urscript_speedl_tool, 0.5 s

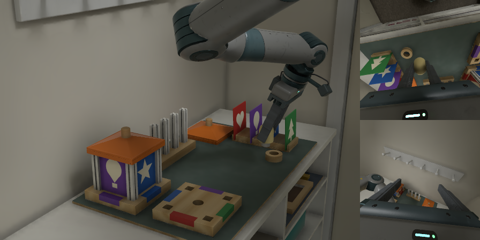R 236 -45 1245, -85 50 17, 20 0 98, 128. L 228 476 1210, -32 93 21, -54 1 -84, 37. Camera 577, 0 34 94, 100 1 0

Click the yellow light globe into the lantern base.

speedl(in_tool([0.001, -0.001, 0.001, 0.00, 0.00, 0.00]), a=5) # right
rq_move(0) # right
speedl(in_tool([-0.028, 0.230, -0.021, 0.07, 0.01, 0.16]), a=5) # left
rq_move(200) # left
